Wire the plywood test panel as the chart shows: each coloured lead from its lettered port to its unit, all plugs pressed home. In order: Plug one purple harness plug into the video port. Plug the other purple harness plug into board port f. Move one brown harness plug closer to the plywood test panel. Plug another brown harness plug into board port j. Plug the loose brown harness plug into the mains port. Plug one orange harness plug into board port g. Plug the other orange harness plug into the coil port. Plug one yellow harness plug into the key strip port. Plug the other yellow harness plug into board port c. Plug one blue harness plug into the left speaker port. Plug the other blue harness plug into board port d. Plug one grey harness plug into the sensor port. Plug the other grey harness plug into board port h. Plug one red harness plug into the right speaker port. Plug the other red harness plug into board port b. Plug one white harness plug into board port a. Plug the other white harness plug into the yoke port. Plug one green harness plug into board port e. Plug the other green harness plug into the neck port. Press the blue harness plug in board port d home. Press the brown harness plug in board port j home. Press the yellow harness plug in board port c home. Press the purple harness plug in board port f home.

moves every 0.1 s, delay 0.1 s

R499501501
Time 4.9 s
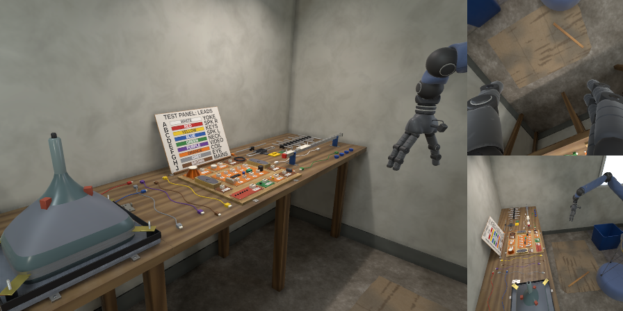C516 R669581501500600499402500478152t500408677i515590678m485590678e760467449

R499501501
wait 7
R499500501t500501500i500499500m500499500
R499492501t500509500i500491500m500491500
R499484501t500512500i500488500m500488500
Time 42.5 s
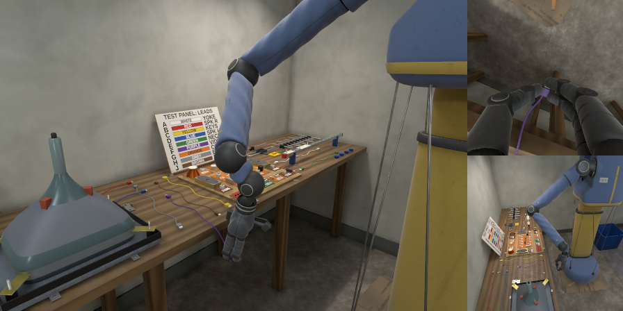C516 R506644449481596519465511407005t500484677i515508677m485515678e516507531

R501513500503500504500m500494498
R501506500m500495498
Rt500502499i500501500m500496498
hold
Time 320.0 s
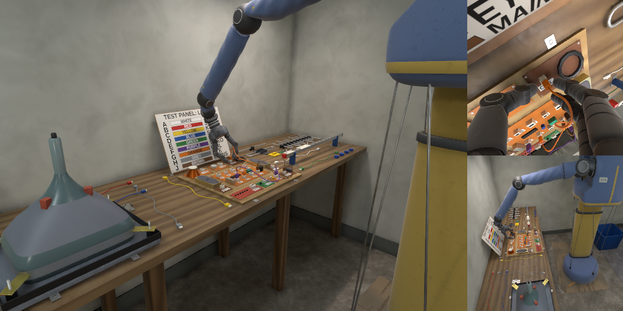C516 R500614623543589485588462527025t500475677i515524678m485523678e520451574

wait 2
R499496500
R497491501
R495481502
R494473502t500498500i500502500m500503500
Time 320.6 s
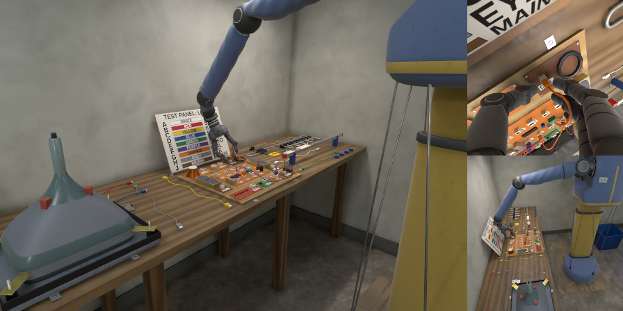C516 R499611624543589485588462527025t500476677i515523678m485523678e520448574

R493461503
R495454502m500502500
R498448500500501499500
R501449495501503499500
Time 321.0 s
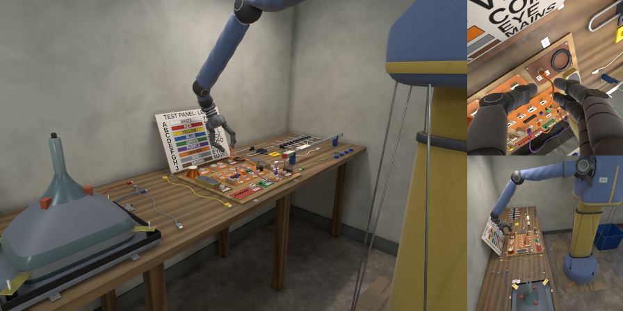C516 R496595625542589485589463527029t500474677i515525678m485525678e523434579

R502456485503507500500
R504467474506512500500
R504480460509518500500
R504490449511523501500
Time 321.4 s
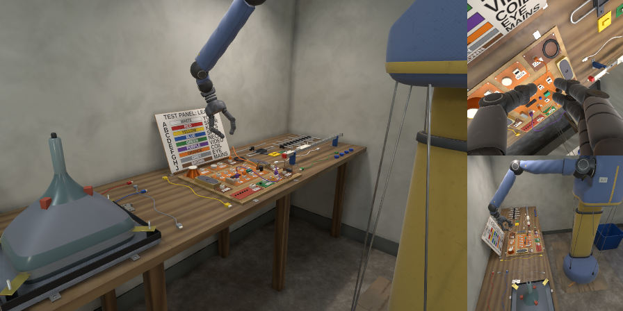C516 R496578617540591486592462513029t500474677i515525678m485525678e533416586

R504496442511527501500e521486513
R505498441512528502500e520491512
R505500437512530503500
R505500437511530503500
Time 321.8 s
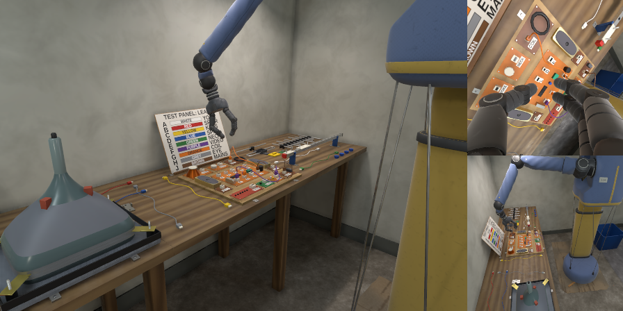C516 R497577593532594489589466471029t500474677i515525678m485525678e542409592

R505500440510530503500
R504500440509530503500
R504500440509530503500
R504500439508530504500e502508502
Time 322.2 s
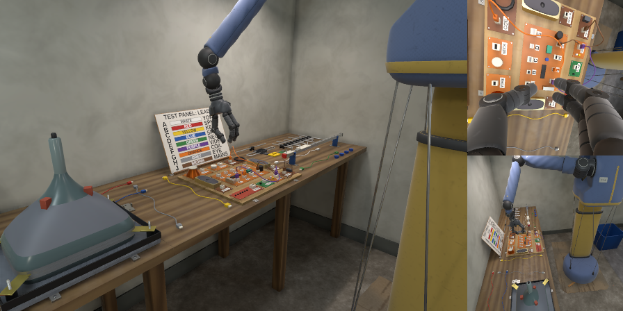C516 R498577568524597492570477432029t500474677i515525678m485525678e546408594

R505500439507530504500e501510502
R505499440507530504500
R505500440506530504500
R505503440506530505500
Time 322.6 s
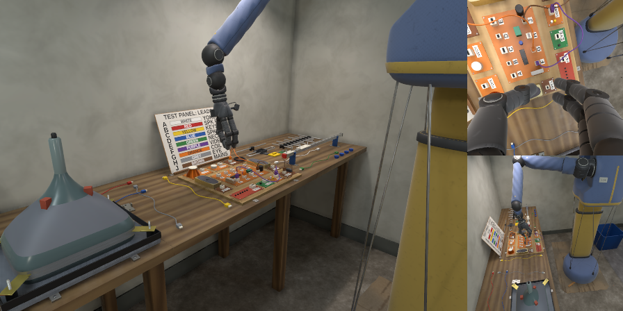C516 R499577543515599495535490407029t500474677i515525678m485525678e544413593

R504509443505531505500
R504516447504531505500
R504525452503529505500
R504533456503527505500
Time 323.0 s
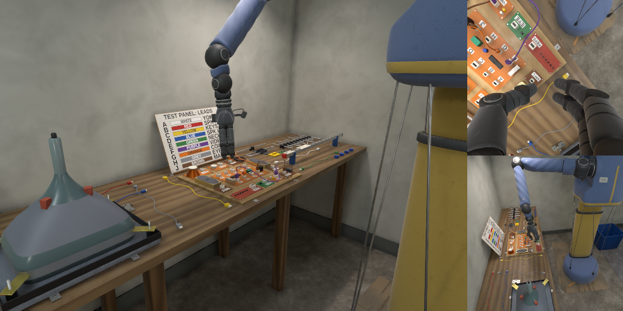C516 R500581520507600498492498400029t500474677i515525678m485525678e533421587

R504541462502523505500
R503545468501518504500
R503544478500511503500
R502539485500505502500
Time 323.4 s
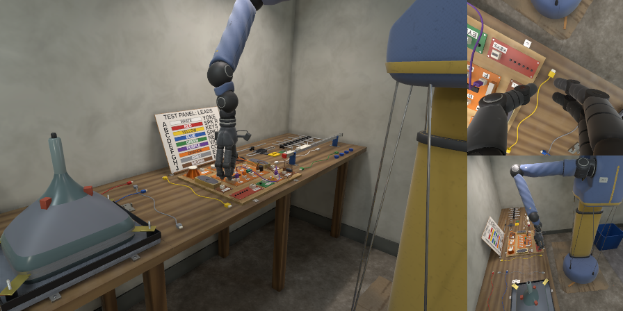C516 R501599505501600500463500407029t500474677i515525678m485525678e519434575

R502529491500502501500
R502519494
R502509498
hold
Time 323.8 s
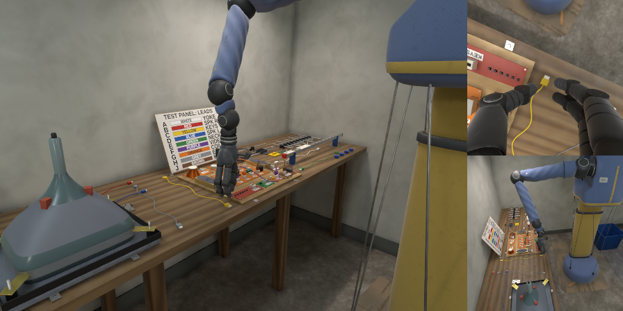C516 R501610502500600500460500408029t500474677i515525678m485525678e514440570

hold
R501504500500499500500
R501510500500498500500
R502517501499498500500
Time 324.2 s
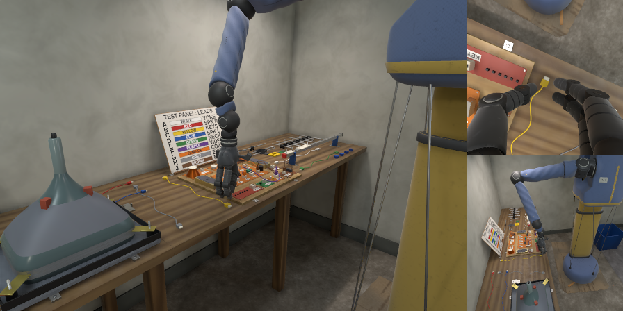C516 R501611502500600500461500408029t500474677i515525678m485525678e514441570

R502520501499498500500e493508491
R502517501
R501511499500499501500
hold
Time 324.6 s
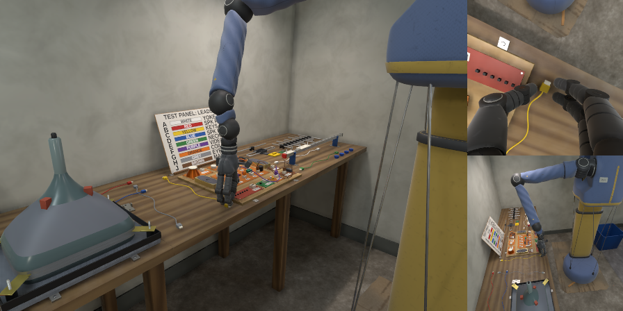C516 R501618502500600499463500407029t500474677i515525678m485525678e511444567

hold
R502500501
hold
hold
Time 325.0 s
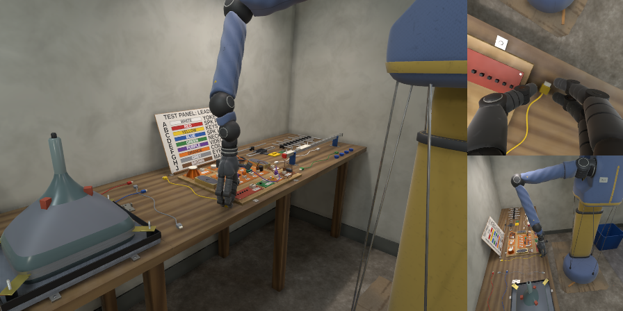C516 R501619502500600499463499407029t500474677i515525678m485525678e511444566

hold
R501501500
R501503500
R501506500
R501506499
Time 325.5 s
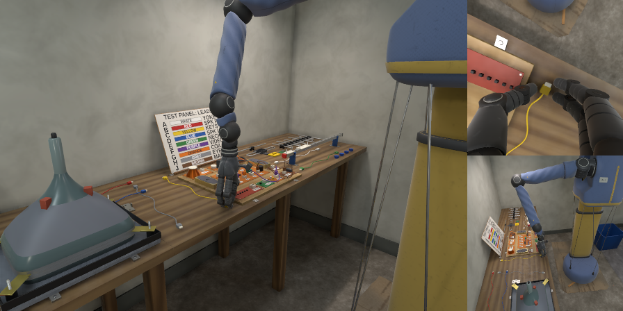C516 R501620502500600500463500407029t500474677i515525678m485525678e511445566

R501506499
R501506500
R501500500
hold
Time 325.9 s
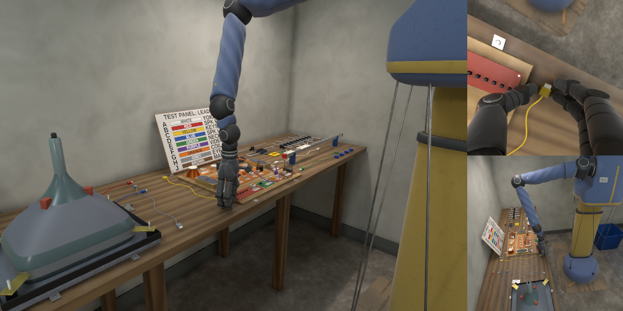C516 R501621502500600500463500407029t500474676i515526678m485525678e511446565

hold
hold
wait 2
Rt500503500i500497500m500497500
Rt500505500i500495500m500495500
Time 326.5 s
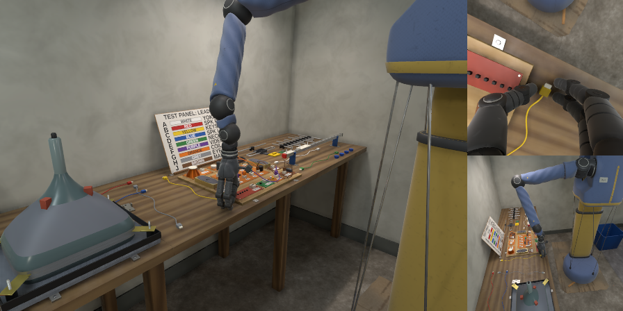C516 R501621502500600500463500407028t500474677i515525678m485525678e511446565

Ri500495500m500495500
Rt500505500i500495500m500495500
Rt500505500i500495500m500495500
Rt500505500i500495500m500495500
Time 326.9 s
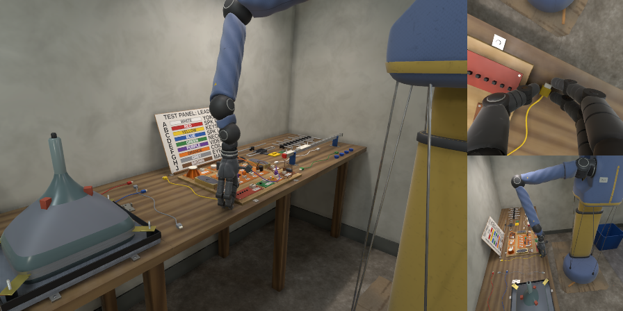C516 R501621502500600500463500407016t500480677i515519678m485519678e511446565

Rt500505500i500495500m500495500
Rt500501500i500495500m500499500
Ri500495500
R501501500i500495500
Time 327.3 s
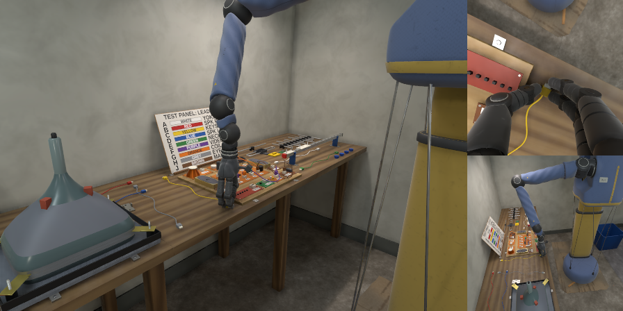C516 R501621502500600500463500407011t500481677i515513678m485517679e511445565

Ri500495500
Ri500497500m500498500
Rt500504499i500498499m500496499
Rt500506498i500497498m500495498
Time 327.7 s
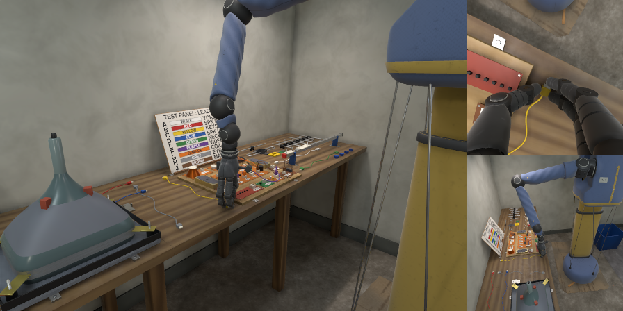C516 R501621502500600499463499407010t500481677i515511679m485517679e511445565

hold
R501501500t500506498m500495498
hold
hold
R501499499
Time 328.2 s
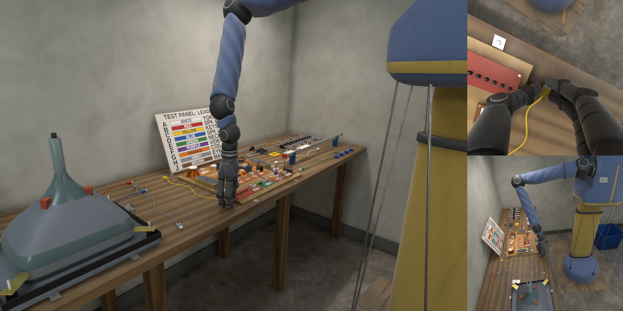C516 R501621502500600500463500407007t500483677i515509677m485516678e511445565

R502498498
R506497495
R511495491t500504499i500501501
R517494485
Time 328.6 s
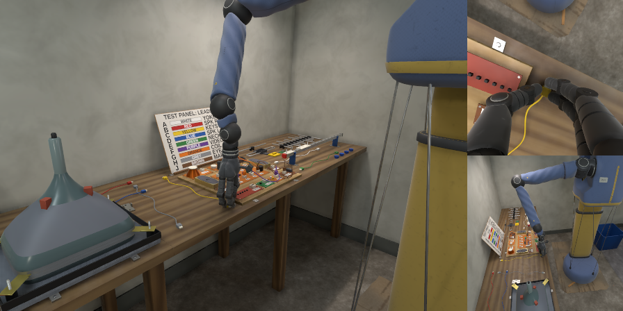C516 R503620500500600500463499407007t500483677i515509677m485517678e511445566

R522495480
R526498475
R529501473
R531505472501500500500
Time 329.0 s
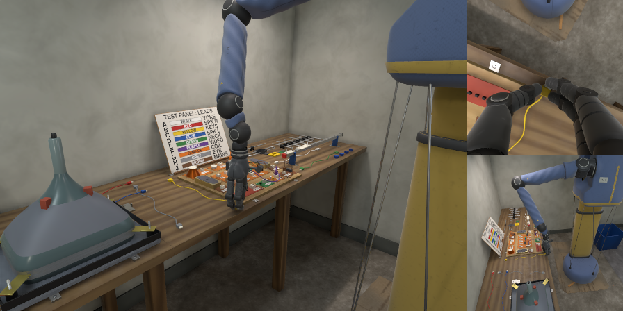C516 R513619491500600500463499407007t500483677i515510678m485517678e509449563

R531509472501500501500e489520480
R529515473503500503500e486525474
R526521475504500505500e485531468
R523527479506500506500
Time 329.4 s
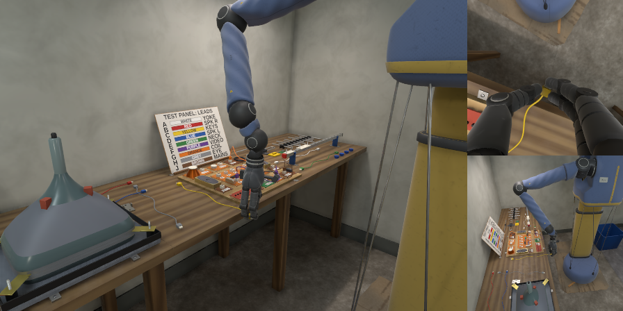C516 R524625480496600503463502407007t500483677i515510678m485517678e503460552

R518531484507500508500t500503499i500499499m500496499
R513533489508500509500i500498499
R508534493508500509500t500504498m500495498
R505530497507500508500t500505498i500498499m500494498
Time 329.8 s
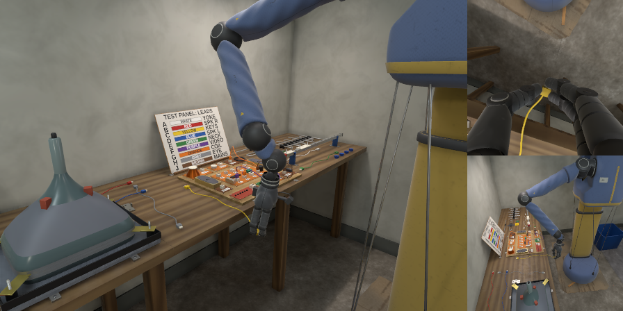C516 R529638475485598514463507408007t500483677i515508677m485517679e499477535

R502525499506500507500e499526473
R501518501505500505500e498517479
R500512500503500503500m500493498e500511488
R501506500m500494498
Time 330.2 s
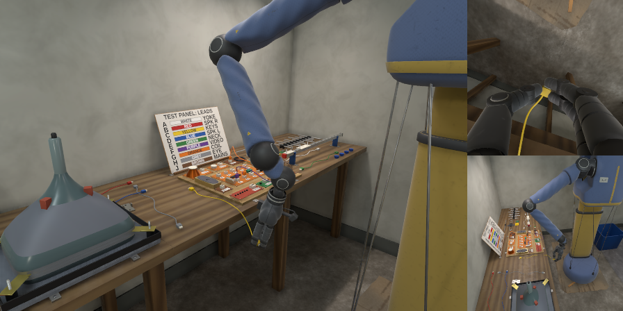C516 R529646475478595520462511408006t500483677i515508677m485517678e499487526

Rt500503499i500500501
Rm500495498
hold
hold
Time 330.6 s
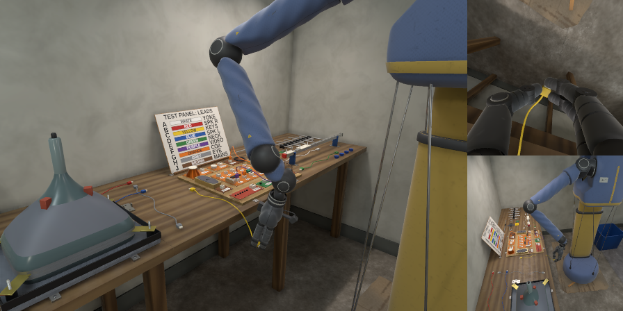C516 R530646475478595521462511408006t500483677i515508678m485517678e499487526

Rm500495499
R501501501
hold
hold
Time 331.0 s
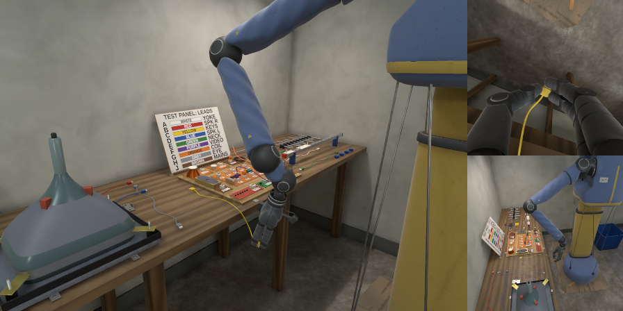C516 R530647475478595521462511408006t500483677i515508678m485517679e499487526

hold
R500500500500501501500t500501500m500497499
R501500500499502502500t500501500m500499500
R501500500498504503500t500499500i500502500m500502500
R501500500498505504500t500497500i500503500m500503500
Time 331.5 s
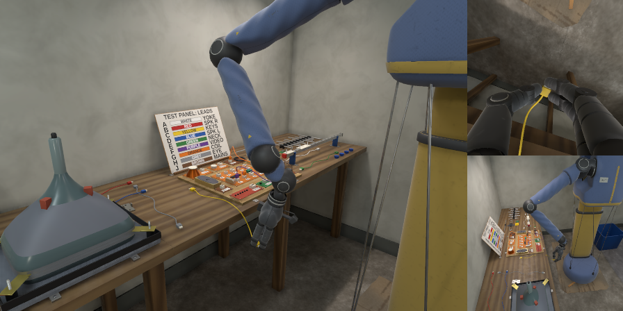C516 R530647475477595520460510409007t500482677i515508678m485517679e500487527

R501500500498505504500t500494500i500509500m500506500
R501498500497505504500t500487499i500519500m500512499
R500490503497505504500t500487499i500520500m500512499
R499480506497505504500t500491499m500508499
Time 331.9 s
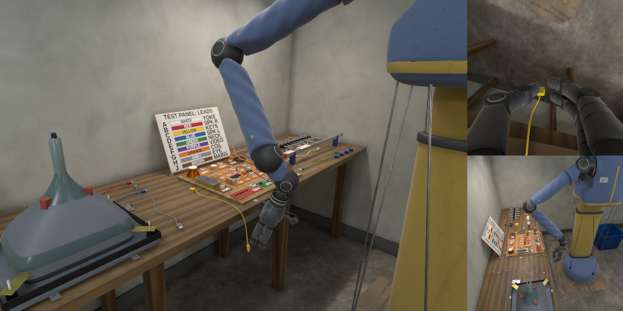C516 R529646476473594519453504412027t500473677i515521678m485525678e501487529

R497469508497505504500t500496500e500476522
R497463510497506504500m500501500e500472525
R496461511497506504500e502470527
R496462511498505504500e504472528
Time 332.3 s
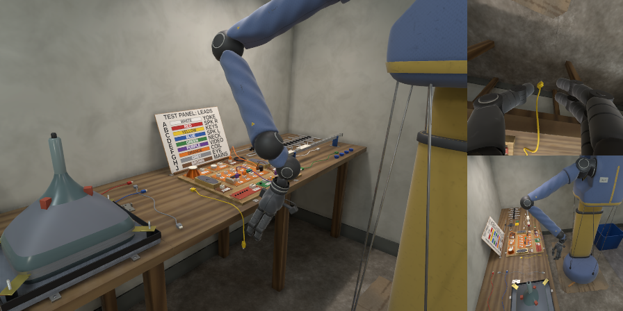C516 R528632479469594517446498416041t500467676i515531678m485531678e501477539

R497469508498504504500e504476523
R499479506
R500489503500501501500
R499496501500501501500
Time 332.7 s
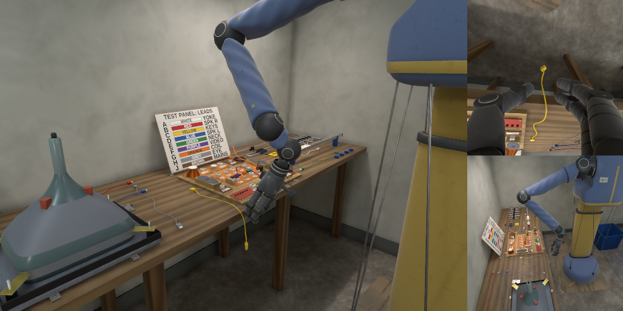C516 R526621482467593516442493419041t500467676i515531678m485531678e503470546

hold
hold
hold
hold
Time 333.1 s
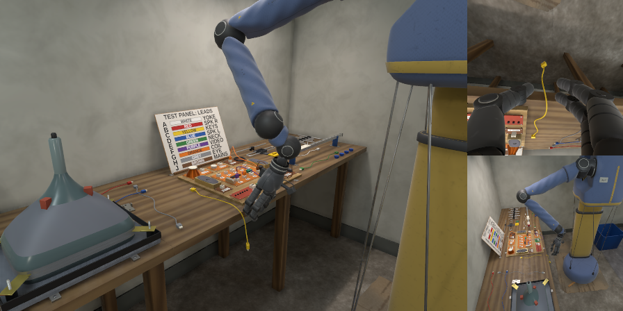C516 R526621483466593517441493419041t500467676i515531678m485531678e503470546

hold
hold
hold
hold
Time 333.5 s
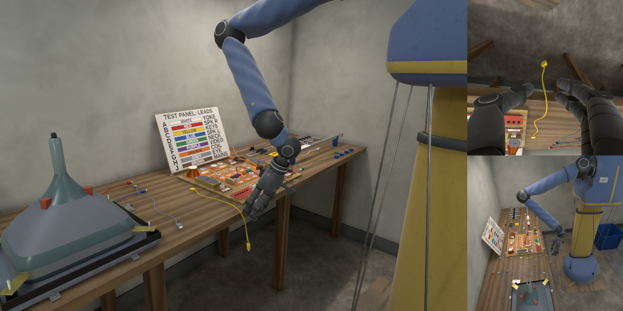C516 R526621483466593517441493419041t500467676i515531678m485531678e503470546

hold
R502504500500498500500t500499500i500501500m500501500
R503510502500496500500
R504518504501493499500
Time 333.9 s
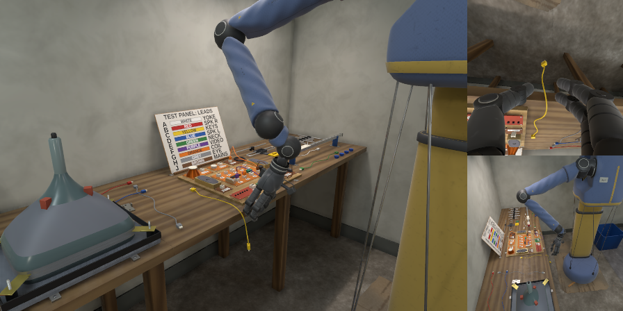C516 R526622483466593516443493418042t500467676i515531678m485531678e503470546

R504524506501490499500
R504531508501487499500e499503497
R503536510501485499500e498506493
R500536508500486499500e500509494
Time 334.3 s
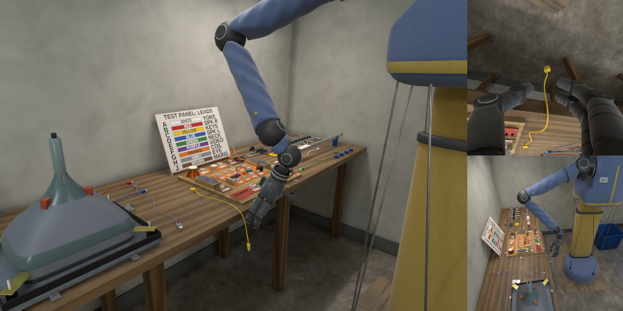C516 R527633485465593513456496410043t500466676i515532678m485532678e502474543

R496533505500489499500e506512500
R494527502500492499500e506511501
R494520500499495500500e502507498
R494512498
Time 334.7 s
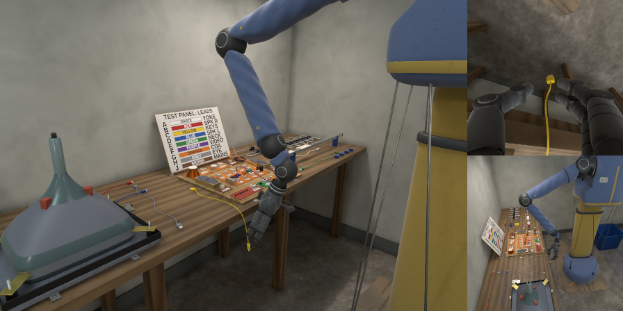C516 R525646487465593509470497405043t500466676i515532678m485532678e504479541

R494507498
R498503499500500500500
R500501500
hold
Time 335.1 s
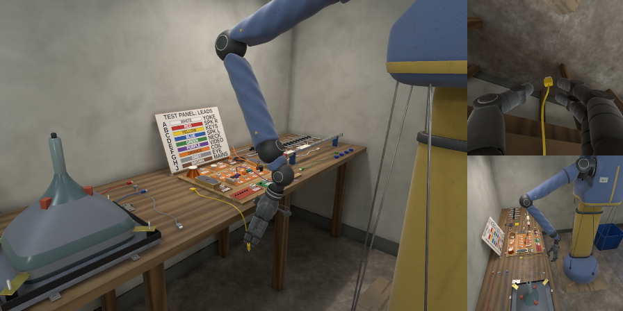C516 R524648487465593508470497405043t500466676i515532678m485532678e504480540

hold
R497503500t500504500i500495500m500495500
R494507499
R491512498499500499500t500504500m500495500
R490514498t500500501i500499500m500499500
